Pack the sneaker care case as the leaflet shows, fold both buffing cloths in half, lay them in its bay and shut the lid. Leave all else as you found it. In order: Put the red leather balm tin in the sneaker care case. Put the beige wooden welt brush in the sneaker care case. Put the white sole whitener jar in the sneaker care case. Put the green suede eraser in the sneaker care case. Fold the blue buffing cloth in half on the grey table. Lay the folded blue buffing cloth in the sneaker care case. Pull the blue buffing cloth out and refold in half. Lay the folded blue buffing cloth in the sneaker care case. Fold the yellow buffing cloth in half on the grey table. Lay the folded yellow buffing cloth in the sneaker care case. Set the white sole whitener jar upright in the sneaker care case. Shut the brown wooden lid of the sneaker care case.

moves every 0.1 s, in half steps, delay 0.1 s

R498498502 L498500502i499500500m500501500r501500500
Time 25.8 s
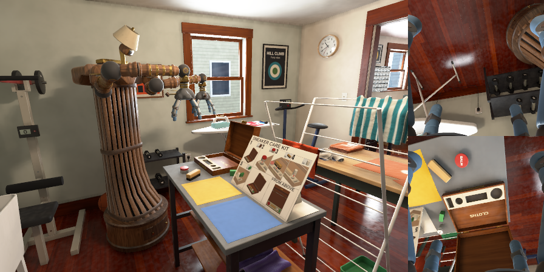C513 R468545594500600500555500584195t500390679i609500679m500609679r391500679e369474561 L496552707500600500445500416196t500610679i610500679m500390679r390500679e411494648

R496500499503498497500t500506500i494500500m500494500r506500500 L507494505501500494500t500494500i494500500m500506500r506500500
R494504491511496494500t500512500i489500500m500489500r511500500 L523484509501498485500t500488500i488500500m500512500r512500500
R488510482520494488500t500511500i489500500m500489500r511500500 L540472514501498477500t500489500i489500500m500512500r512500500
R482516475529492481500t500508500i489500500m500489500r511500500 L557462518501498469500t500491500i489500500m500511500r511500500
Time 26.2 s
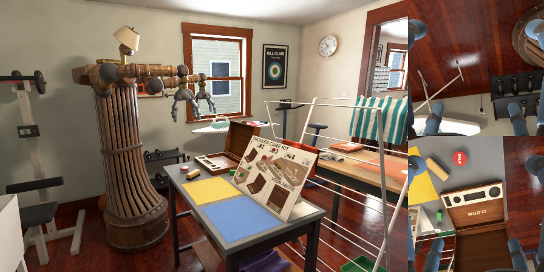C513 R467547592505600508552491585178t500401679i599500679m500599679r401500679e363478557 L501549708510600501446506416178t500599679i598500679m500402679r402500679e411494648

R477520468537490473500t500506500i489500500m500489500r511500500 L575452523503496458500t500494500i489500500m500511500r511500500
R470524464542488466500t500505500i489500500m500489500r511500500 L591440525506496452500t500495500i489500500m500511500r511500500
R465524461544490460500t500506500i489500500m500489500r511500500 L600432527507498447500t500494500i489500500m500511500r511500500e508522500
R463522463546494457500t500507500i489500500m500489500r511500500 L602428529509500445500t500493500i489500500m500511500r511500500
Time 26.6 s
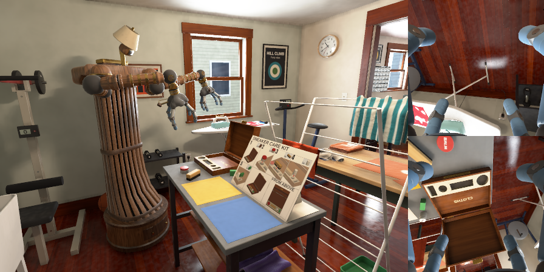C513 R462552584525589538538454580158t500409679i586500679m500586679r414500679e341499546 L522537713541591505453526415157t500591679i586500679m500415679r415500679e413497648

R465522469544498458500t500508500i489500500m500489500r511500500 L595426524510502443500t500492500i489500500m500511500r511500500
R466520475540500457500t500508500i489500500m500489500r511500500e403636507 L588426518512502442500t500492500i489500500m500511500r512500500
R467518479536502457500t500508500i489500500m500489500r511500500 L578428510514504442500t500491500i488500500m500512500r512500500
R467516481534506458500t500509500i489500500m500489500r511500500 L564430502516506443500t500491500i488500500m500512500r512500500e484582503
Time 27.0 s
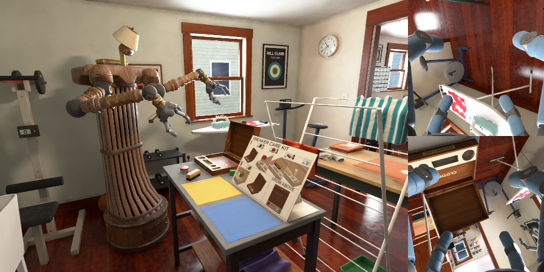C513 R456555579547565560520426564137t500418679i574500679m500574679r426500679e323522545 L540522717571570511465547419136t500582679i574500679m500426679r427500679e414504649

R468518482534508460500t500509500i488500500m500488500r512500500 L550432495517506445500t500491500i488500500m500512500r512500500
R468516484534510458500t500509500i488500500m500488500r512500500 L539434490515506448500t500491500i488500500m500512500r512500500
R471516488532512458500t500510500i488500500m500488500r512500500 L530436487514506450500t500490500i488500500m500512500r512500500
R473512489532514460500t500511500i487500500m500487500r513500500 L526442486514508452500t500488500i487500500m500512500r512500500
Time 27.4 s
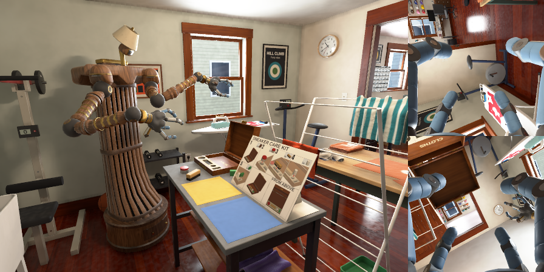C513 R449557574569525568494408540109t500431679i559500679m500559679r441500679e304559560 L552504714593533513486568428107t500569679i558500679m500443679r443500679e411526651

R476510491530516461500t500512500i493500500m500489500r511500500 L524444487515508454500t500488500i494500500m500506500r506500500
R477510491530518461500t500513500i494500500m500494500r506500500 L519446486515508454500t500488500i494500500m500506500r506500500
R480508492530518461500t500513500i496500500m500497500r503500500 L517446484513508454500t500487500
R480506494530520461500t500505499i491500498m500492498r508500498 L515446483514508452500t500495499i490500498m500510498r510500498
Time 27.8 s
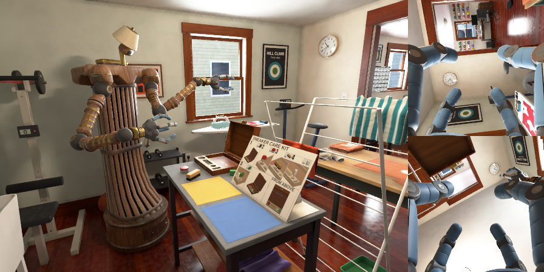C513 R445558571579492561473406522085t500445679i550500679m500549679r451500679e300578576 L557492711599504511504576435086t500555679i550500679m500450679r450500679e411542657

R482504494530522461500t500502500i498500500m500499500r501500500 L513444483516506450500t500498500i499500500m500501500r501500500
R486502493532524460500t500503499i497500499m500497499r503500499 L508446482516504450500t500496499i496500499m500504499r504500499
R490500492535528462500t500514496i485500495m500485495r515500495 L506450478516504450500t500497500i503500501m500497501r497500501
R492496490537530461500t500503500i502500500m500502500r498500500 L503454477516502450500
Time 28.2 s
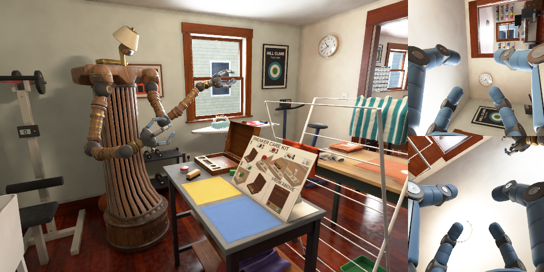C513 R442558567580452537446416506069t500453678i542500677m500542677r458500677e306601609 L559477705593464505532576444074t500548679i545500678m500455678r455500678e418568677

R495492487537530461500 L501458475517498453500
R502490481536530466500 L498460474517496455500r498500500
R509484476535528472500 L498460472520496459500i501500500
R514478472532524479500 L500464473518496461500
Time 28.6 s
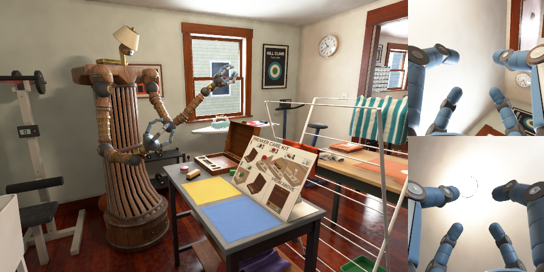C513 R441555562570429507429430501074t500453679i547500678m500547678r453500678e313607626 L559467700579439502555570453076t500548679i547500679m500453679r453500679e424577690

R527474463528518486500 L501468475517498466500
R539468453525514493500 L499474478518500471500
R554456437523510501500 L500480482519502475500
R568446426521508510500 L499484484518504480500
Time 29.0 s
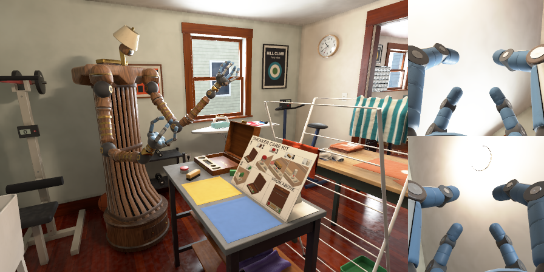C513 R450549550564425482423436496075t500452679i547500679m500547678r453500679e319606623 L559460693562422494572560464076t500548679i548500679m500453679r452500679e438582713

R569444430518504517500 L499492486519508484500
R563448439517500523500 L499496486520510488500
R549454451516500527500 L498504492521510491500
R532464460514502528500 L496510493521510495500
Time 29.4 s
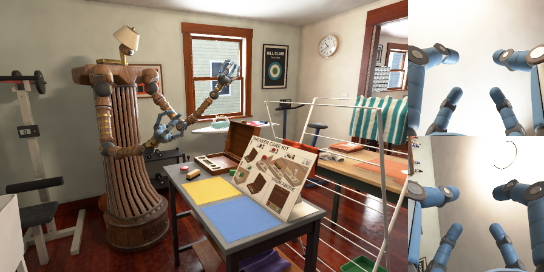C513 R463541536572436473432427490075t500452679i548500679m500547679r453500679e324602612 L559458690555418482575558467076t500548679i548500679m500453679r452500679e444583727

R518474468512506528500 L494520493524508499500
R507482474512508528500 L494526493525506503500
R498490482510508528500 L492534493526504507500
R491498488510510528500 L490540494529502510500
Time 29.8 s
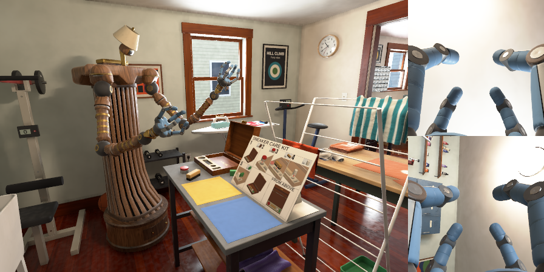C513 R466538529583458463450415485075t500452679i548500679m500547679r453500679e319597602 L558465687555424464572564475076t500548679i548500679m500453679r452500679e449584751

R484504491508510529500 L489548494532498514500
R479512498509510531500e472488475 L485554495532496516500
R473516498509510531500 L480558494534496517500
R469520499507510531500 L476562495537494521500
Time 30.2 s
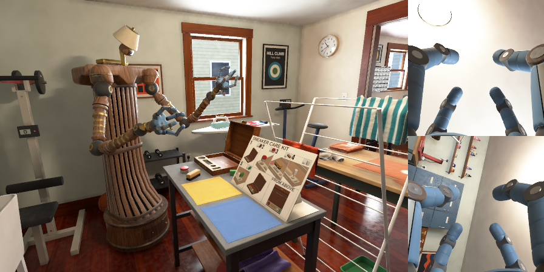C513 R462542527586480454469407482075t500452679i548500679m500547679r453500679e313595598 L556477685564441450564576492076t500548679i548500679m500453679r452500679e448583772

R463522498507510531500 L475564499538494524500
R458524497507508533500 L471564500537496527500
R451526498506506538500 L466566505537498529500
R440528499507504541500 L463570508540502532500
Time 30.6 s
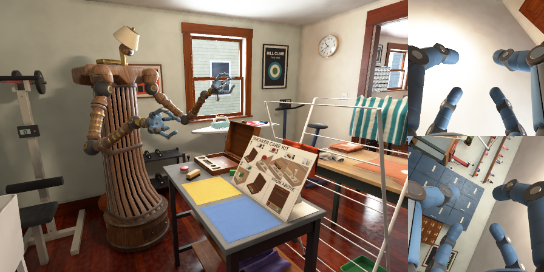C513 R453548526585504448492402480075t500452679i548500679m500547679r453500679e304592592 L550493684575469441548586516076t500548679i548500679m500453679r452500679e447576793

R429532501508500545500e438446434 L456578514543504536500
R419538503509496551500 L447588520545506537500
R411542505508492554500 L442594525547510539500
R406542510508488554500e424414433 L439598530545512539500
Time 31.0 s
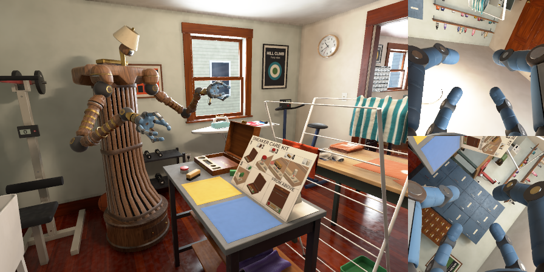C513 R436558527579536450527407476075t500452679i548500679m500547679r453500679e289580580 L539514688575510435526587543076t500548679i548500679m500453679r452500679e448560815

R402542511509484551500e423408437 L437598532545512539500
R400542511509482551500e428406444 L436598534545512539500
R396542512509482551500e435406453 L434596535545510539500
R393540515509480551500 L432596537545510539500
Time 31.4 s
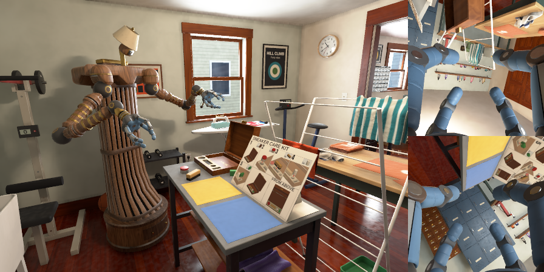C513 R413569530565566461562425477075t500452679i548500679m500547679r453500679e272562570 L525538696562550440507573568076t500548679i548500679m500453679r452500679e448541830

R389540518511478553500 L430594538543510540500
R387538518513476552500 L431592540543508540500
R385536519515474550500e456414475 L431590542545508539500e536430494
R385534517515474548500e461418480 L429590542545508539500e539436483
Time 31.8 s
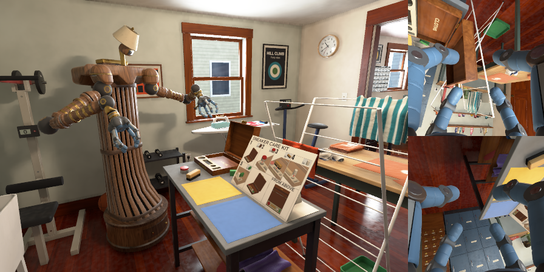C513 R388579535541588476589456486075t500452679i548500679m500547679r453500679e260545565 L509561706540582458494548588076t500548679i548500679m500453679r452500679e452526832

R385532517516474548500e468426484 L427588542543508540500e543448472
R385530519518474547500e476430485 L430584544543506540500e545460464
R399522518519476541500e480424484 L437574540541504536500e545472462
R417518514517480533500e488434484 L448560534535504529500e539482461
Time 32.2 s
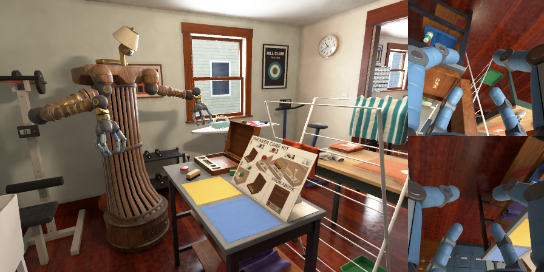C513 R362586539512599493599488502075t500452679i548500679m500547679r453500679e252530563 L492580716513598486489516598076t500548679i548500679m500453679r452500679e459518828

R437512510514484526500 L458544525525504523500e530490467
R457506507510488518500 L471530517518502517500
R477502505 L485514507510500510500
L496504501
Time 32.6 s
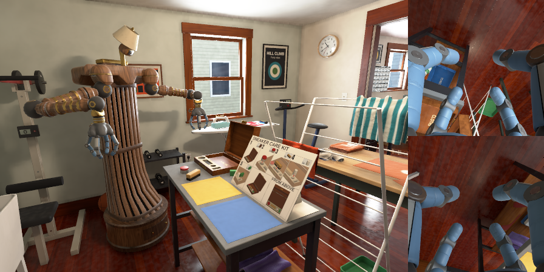C513 R352588541499600500599501510075t500452679i548500679m500547679r453500679e250524563 L485588721500600499490501599076t500548679i548500679m500453679r452500679e463517824

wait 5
R498498502
hold
hold
hold
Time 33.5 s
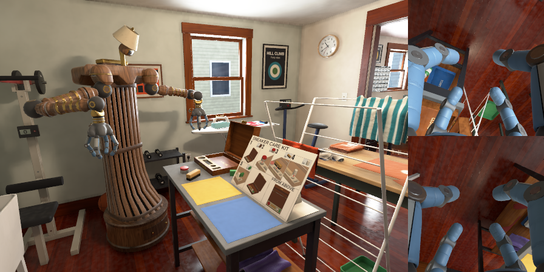C513 R351588541499600500599501510075t500452679i548500679m500547679r453500679e250524562 L485588721500600500489500599076t500548679i548500679m500453679r452500679e464517823

B500498501
B501494504
B503490507
B504485510
B504480512
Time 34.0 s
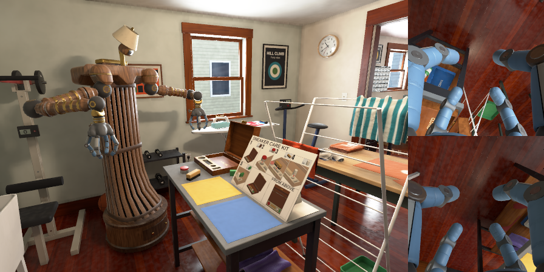C513 R353588539499600500599501512075t500452679i548500679m500547679r453500679e252524557 L484588721499600500488500599076t500548679i548500679m500453679r452500679e460517821

L496498499 B505476515
B507473518
B508469521
B509465524
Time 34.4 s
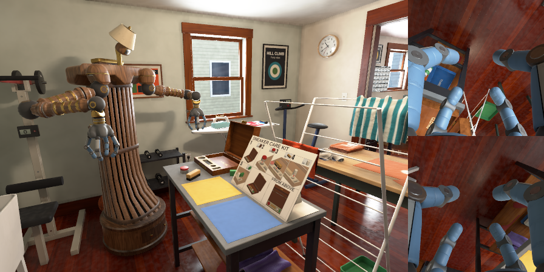C513 R357588531499600500599501516075t500452679i548500679m500547679r453500679e255524546 L480588718500600500484500599076t500548679i548500679m500453679r452500679e453517818

B510461526
B511457528
B511454531
B512451533
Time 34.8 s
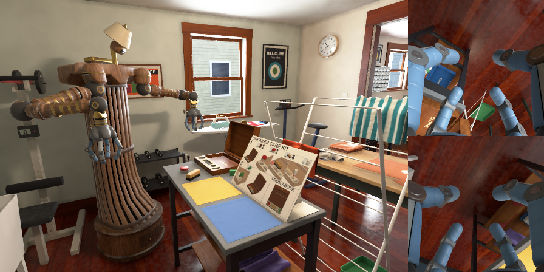C513 R368588515499600500597501525075t500452679i548500679m500547679r453500679e266524518 L474588713499600500475500597076t500548679i548500679m500453679r452500679e435517809

B513448535
B514445536
B515442538
B516440540
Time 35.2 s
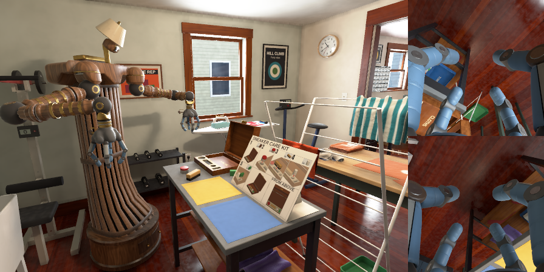C513 R381588498499600500594501535075t500452679i548500679m500547679r453500679e280524489 L465588706500600500465500594076t500548679i548500679m500453679r452500679e416517797

B516438541
B517436542
B517435543
B518434545
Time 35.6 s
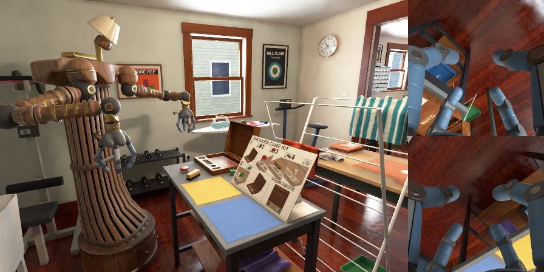C513 R400588479499600500588501547075t500452679i548500679m500547679r453500679e302524457 L457588696500600500453500588076t500548679i548500679m500453679r452500679e396517780

B518433545
B518432545
B518432545
B519432546
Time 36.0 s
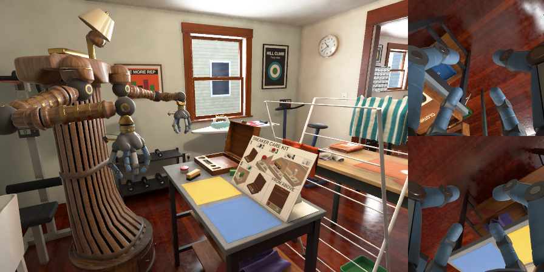C513 R423589462499600500581501558075t500452679i548500679m500547679r453500679e329524426 L449588685500600500441500581076t500548679i548500679m500453679r452500679e378517759

B518432546
B518432545
B518433545
B518434544
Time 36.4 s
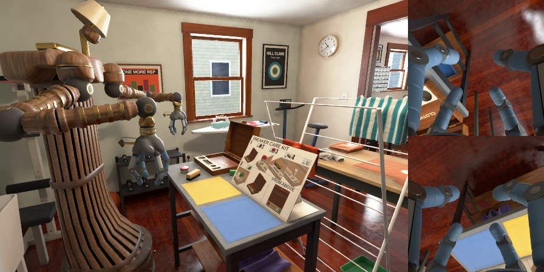C513 R449588448499600500572501569075t500452679i548500679m500547679r453500679e360524400 L444588672500600500430500572076t500548679i548500679m500453679r452500679e362517736

B517435543
B516437542
B516439541
B516441540
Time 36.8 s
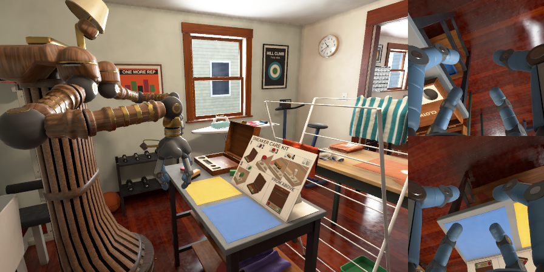C513 R475589439499600500562501578075t500452679i548500679m500547679r453500679e392524379 L440588660500600500422500562076t500548679i548500679m500453679r452500679e350517713

B515443538
B514446536
B513448534
B512451533
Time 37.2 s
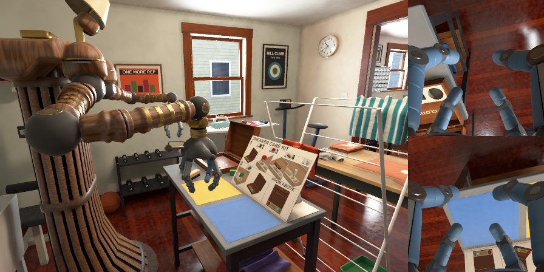C513 R498589433499600499553501585075t500452679i548500679m500547679r453500679e422524365 L438588649500600500415500553076t500548679i548500679m500453679r452500679e343517692

B511455530
B510459528
B510462525
B509465523
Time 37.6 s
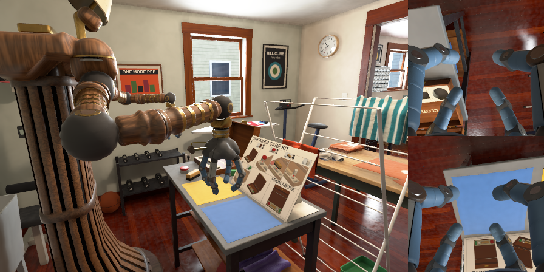C513 R516589431499600499545501589075t500452679i548500679m500547679r453500679e446524356 L437588640500600500410500545076t500548679i548500679m500453679r452500679e339517675

B507469520
B506474518
B505478515
B504482512
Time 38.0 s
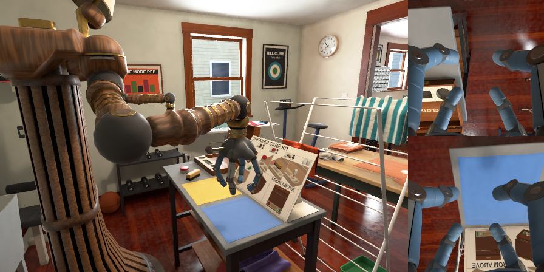C513 R529589430499600499540501592075t500452679i548500679m500547679r453500679e462524352 L437588634500600500408500539076t500548679i548500679m500453679r452500679e337517664

B503486509
B502491506
B501495503
hold
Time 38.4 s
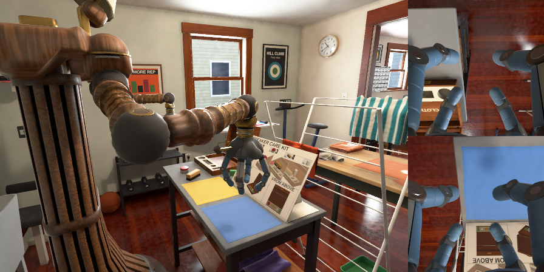C513 R534589430499600499537501593075t500452679i548500679m500547679r453500679e468524350 L437588632500600500407500537076t500548679i548500679m500453679r452500679e336517660

hold
hold
hold
hold
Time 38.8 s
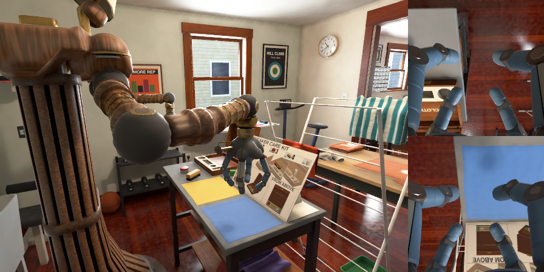C513 R534588430499600499537501593075t500452679i548500679m500547679r453500679e468524350 L437588632500600500407500537076t500548679i548500679m500453679r452500679e336517660

hold
E491503
E467513
E436525
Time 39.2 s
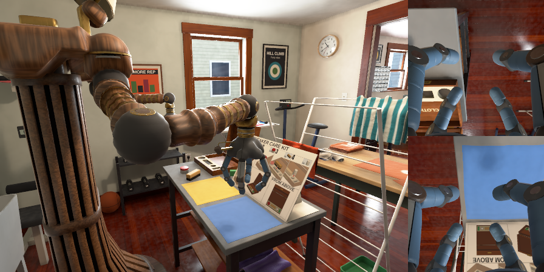C513 R534589430499600499537501593075t500452679i548500679m500547679r453500679e468524350 L437588632500600500407500537076t500548679i548500679m500453679r452500679e336517660

E410535
E402538
E415533
E445521
